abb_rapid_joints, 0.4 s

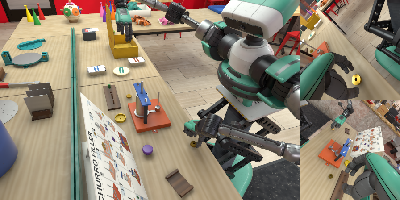R joints 129 59 -99 63 134 -102 -73, 532 -361 317, -1 0 -100, 4 100 0, 25, tips 15 27 124, 24 67 126, 6 68 125, -10 40 66, -21 39 60. L joints 95 74 -100 128 111 -55 -58, 360 148 43, 0 0 -100, 18 98 0, 42, tips 15 -18 125, 24 -75 125, 6 -75 125, -10 -40 66, -22 -39 60. Torso joints 205. Base. Camera 736 607 690, -26 -74 -62, -95 30 4
T_ROB_R: MoveAbsJ [128.7,59.1,-98.9,62.9,133.6,-102.5,-72.9], vmax, fine, tool0;
T_ROB_R: g_MoveTo 25.5;
T_ROB_R: Set_thumb [14.8,26.8,124.1];
T_ROB_R: Set_index [24.2,66.7,125.6];
T_ROB_R: Set_middle [6.1,67.9,125.3];
T_ROB_R: Set_ring [-9.7,40.2,66.0];
T_ROB_R: Set_little [-21.3,39.1,59.7];
T_ROB_L: MoveAbsJ [95.2,74.4,-99.6,128.2,110.8,-55.3,-58.0], vmax, fine, tool0;
T_ROB_L: g_MoveTo 42.1;
T_ROB_L: Set_thumb [14.8,-18.0,124.6];
T_ROB_L: Set_index [24.2,-74.8,125.4];
T_ROB_L: Set_middle [6.4,-75.3,125.0];
T_ROB_L: Set_ring [-9.6,-40.1,66.1];
T_ROB_L: Set_little [-21.6,-38.9,59.7];
Set_torso [204.9];
Set_base [0.0,0.0,0.0];

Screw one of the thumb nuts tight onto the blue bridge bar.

T_ROB_R: MoveAbsJ [128.7,59.1,-98.9,62.8,133.6,-102.5,-72.9], vmax, fine, tool0;
T_ROB_R: g_MoveTo 25.8;
T_ROB_R: Set_thumb [14.9,26.7,124.1];
T_ROB_R: Set_index [24.1,66.8,125.1];
T_ROB_R: Set_middle [6.0,68.0,125.3];
T_ROB_R: Set_ring [-9.8,39.7,65.3];
T_ROB_R: Set_little [-21.2,39.2,59.6];
T_ROB_L: MoveAbsJ [94.2,73.5,-100.1,127.3,109.9,-54.6,-58.4], vmax, fine, tool0;
T_ROB_L: Set_thumb [15.0,-17.8,124.7];
T_ROB_L: Set_index [24.2,-74.9,125.4];
T_ROB_L: Set_middle [6.4,-74.9,125.5];
T_ROB_L: Set_ring [-9.5,-40.0,66.1];
T_ROB_L: Set_little [-21.4,-38.8,59.8];
